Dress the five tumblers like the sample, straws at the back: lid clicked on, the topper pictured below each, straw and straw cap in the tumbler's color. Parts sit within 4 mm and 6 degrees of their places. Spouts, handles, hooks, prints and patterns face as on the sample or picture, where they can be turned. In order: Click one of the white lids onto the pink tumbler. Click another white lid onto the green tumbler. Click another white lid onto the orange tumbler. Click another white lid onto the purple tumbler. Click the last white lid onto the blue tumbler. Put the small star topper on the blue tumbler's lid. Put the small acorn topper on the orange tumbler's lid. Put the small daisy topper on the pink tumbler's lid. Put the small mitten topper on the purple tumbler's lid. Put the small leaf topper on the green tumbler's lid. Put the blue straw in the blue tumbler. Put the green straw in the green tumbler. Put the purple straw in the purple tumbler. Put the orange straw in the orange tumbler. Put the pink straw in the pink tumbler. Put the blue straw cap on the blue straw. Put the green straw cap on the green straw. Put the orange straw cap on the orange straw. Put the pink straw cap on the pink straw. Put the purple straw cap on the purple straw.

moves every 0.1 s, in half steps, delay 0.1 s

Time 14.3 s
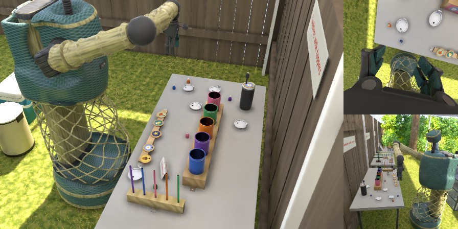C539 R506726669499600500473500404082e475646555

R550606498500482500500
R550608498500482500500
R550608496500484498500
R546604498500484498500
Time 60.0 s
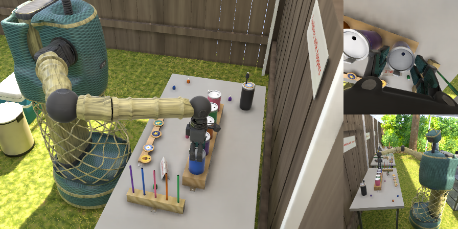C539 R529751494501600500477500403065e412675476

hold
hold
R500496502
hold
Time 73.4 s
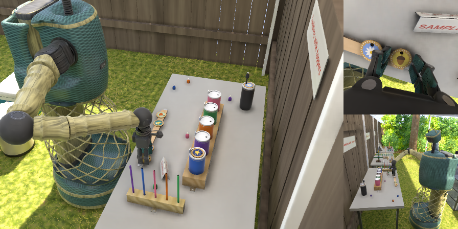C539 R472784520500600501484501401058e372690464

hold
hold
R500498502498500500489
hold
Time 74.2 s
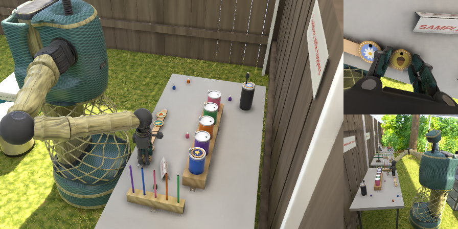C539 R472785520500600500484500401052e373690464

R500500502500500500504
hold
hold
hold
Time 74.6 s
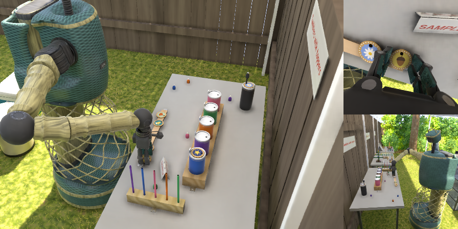C539 R472785520500600500484500401051e373690464

hold
R500492500
R500480502
R508460504
R518444509500502500500
R534430515500506500500
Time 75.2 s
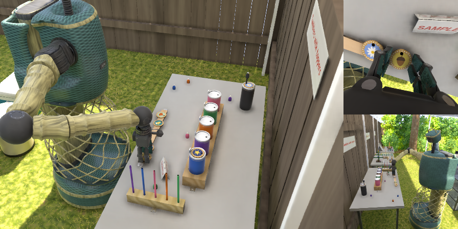C539 R473780520500600500484500401051e372688464

R549422520500508500500e548470510
R569418526500508502500e568464512
R583422533500508500500e583460519
R591426535498510500500
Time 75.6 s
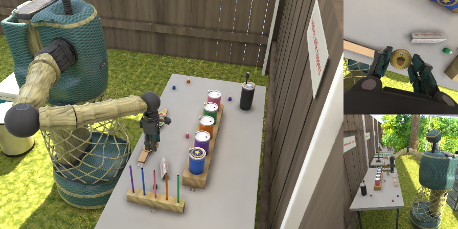C539 R483764524500600501479501402051e381682466

R593428537498510500500
R597430539500510500500
R599436539500510498500
R601448539500510498500
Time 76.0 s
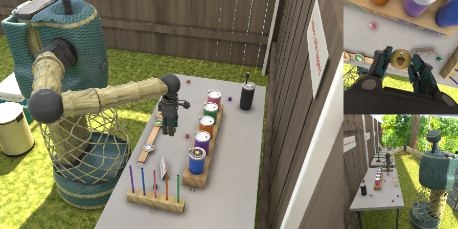C539 R504748532499600500471500404051e402671473

R603462541500510498500
R607478544500510498500e598488551
R603494541498508498500e592498551
R587506535500508498500
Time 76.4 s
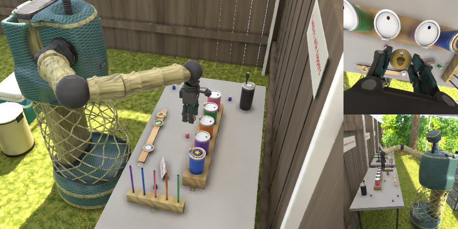C539 R527739541499600500464500407051e423665483

R569512526500506498500
R544512515500504498500
R524514509
R510510502
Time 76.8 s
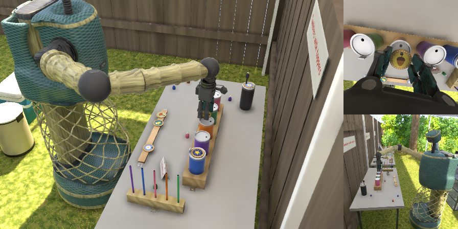C539 R542741547499600500460500408051e437666492

hold
hold
hold
hold
hold
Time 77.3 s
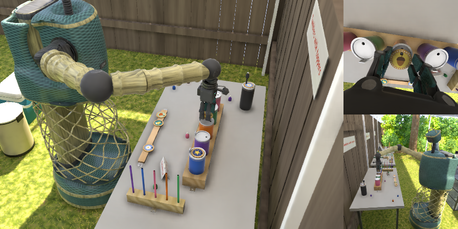C539 R544742548500600500460500409051e438667493

hold
R500506500
R500512500
R502518500500502500500
R502522500
R500524500
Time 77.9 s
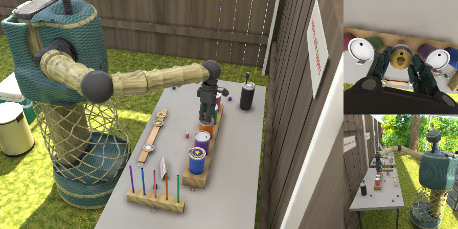C539 R544745547500600500459500409051e439668493

R500520500
R500512500
R500506502
hold
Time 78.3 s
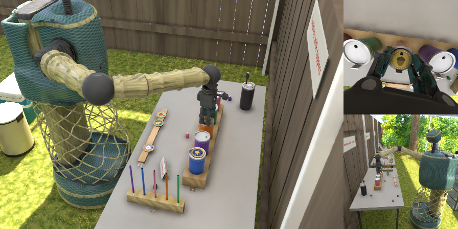C539 R544749547500600500459500409051e439670492

hold
hold
R500502500500500500513
hold
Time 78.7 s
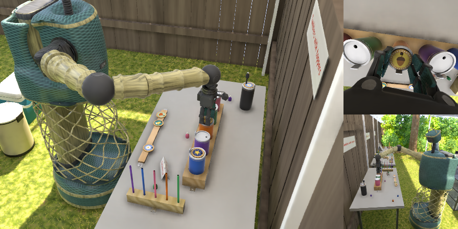C539 R544749547500600500459500409051e439670493

R500500502
hold
hold
hold
R500490500
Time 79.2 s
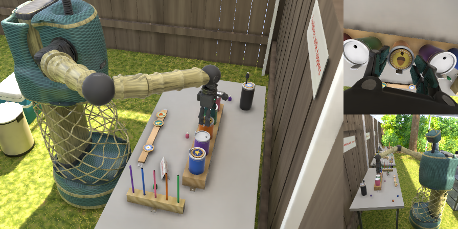C539 R544749547500600500459500409065e440670493

R498482500
R492470500
R484462499500498500500
R466462497500496500500
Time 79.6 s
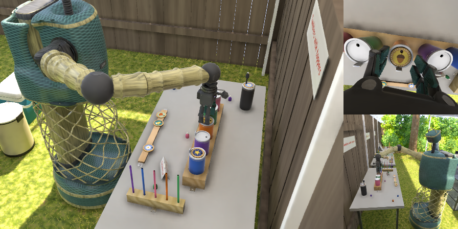C539 R543746547500600500459500409065e438668492

R446468492500494500500
R422482489500492500500
R404500487500490500500
R396520487500490502500
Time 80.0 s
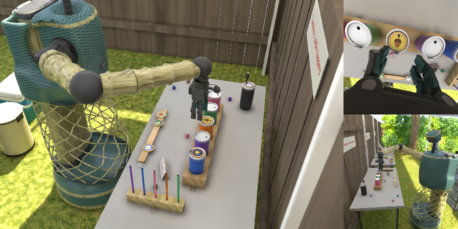C539 R532739546501600500463500407065e428665487

R394536486500490502500
R398552487500488502500e421532455
R402564487502488502500e427542460
R408572487502490502500e429542464
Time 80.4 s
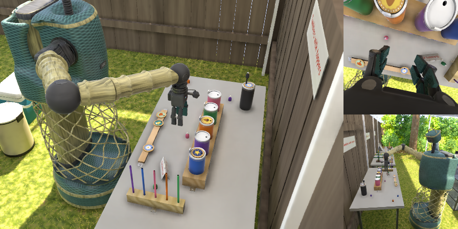C539 R509746543501600500471500404065e411669477

R410578489500490502500
R412578489500490502500
R416576489500490500500
R428568492500490500500
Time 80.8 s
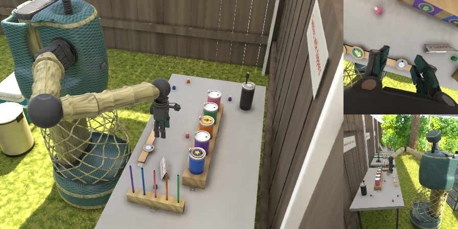C539 R489763540500600500478500402065e396677470

R440560494500492502500
R458546497500494502500
R474532497
R490516500500498500500
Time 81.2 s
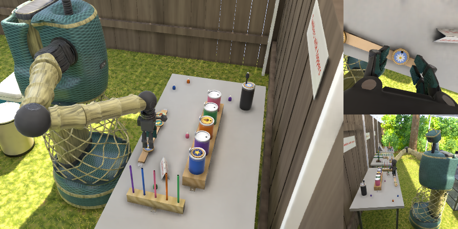C539 R476776538500600500485500401065e386684466

R498506502
R500502502
hold
hold
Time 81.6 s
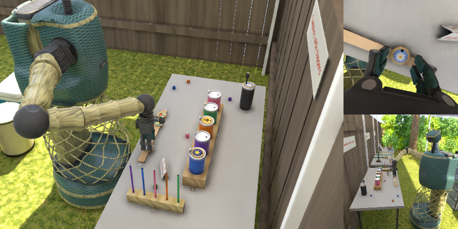C539 R474779538500600500486500401065e385685466

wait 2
R500506500
R500512500e502512500
R500520502
R500526502
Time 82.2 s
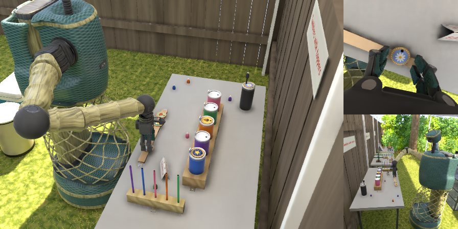C539 R474780538500600500486500401065e385686466

R502520502
R500514502
R500506500
hold
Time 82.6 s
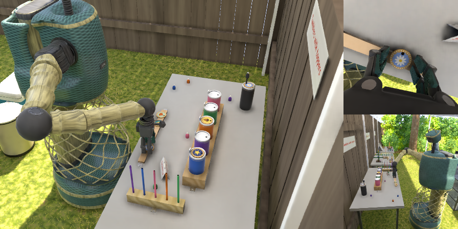C539 R475785538500600500485500401065e387687466

hold
R500500502500500500482
hold
hold
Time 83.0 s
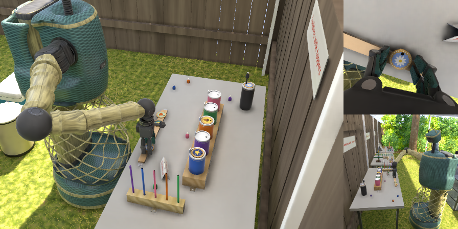C539 R475785538500600500485500401064e387688466

hold
hold
hold
R500492500500500500494
R502482502
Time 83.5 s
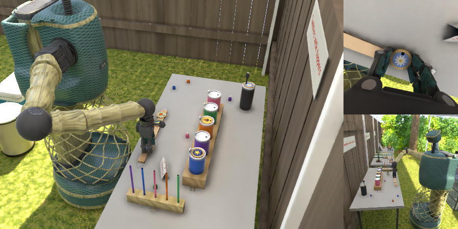C539 R474785538500600500486500401051e387687466

R508466508
R518454515
R535442527500502500500
R551436540500504500500e555470516
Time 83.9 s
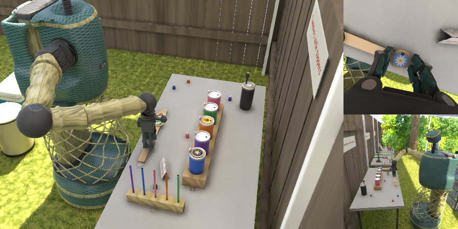C539 R477777540500600500485500401051e388684467

R568434550e577466525
R576438557500504500500e589462533
R582438561e593460539
R584438563500504500500e593458545
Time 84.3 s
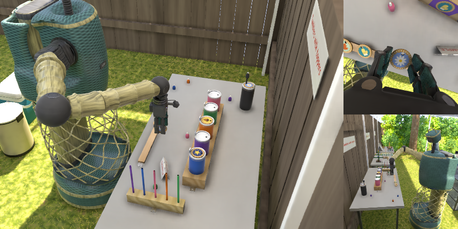C539 R493762551500600500482500402051e404677472

R586438567500504500500e592462549
R586440565500504500500
R584442565500504498500
R584444565500504498500
